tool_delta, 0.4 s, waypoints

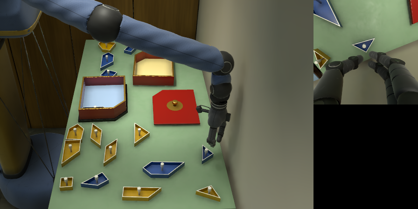R 256 1052 1091, 3 100 0, 42 -2 91, 13, tips 0 -18 177, 15 18 178, -15 17 178. Base. Camera 1955, 1 62 78, 100 -2 0

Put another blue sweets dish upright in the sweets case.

R516492547502502501501t500500500i500500500m500500500 B500500500
